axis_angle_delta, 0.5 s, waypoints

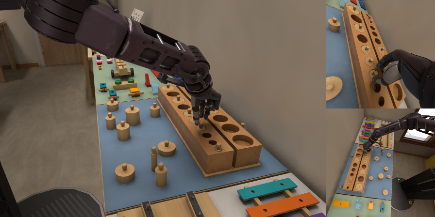R 370 -497 102, 0 -1 -100, 98 18 0, 27, tips 12 18 105, 20 58 106, 5 58 106, -8 35 51, -18 33 46. Base. Camera -116 -827 423, 64 62 -45, 70 -72 -1

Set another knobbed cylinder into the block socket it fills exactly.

position: -9.5 2.4 1.2; rotation: 0.03 0.01 -1.00 10.6; gripper: 2.7; thumb: 0.0 0.1 -0.1; index: 0.0 0.1 -0.1; middle: 0.0 0.2 0.0; ring: 0.0 0.0 0.3; little: 0.0 0.0 0.2
base: 0.0 0.0 0.0
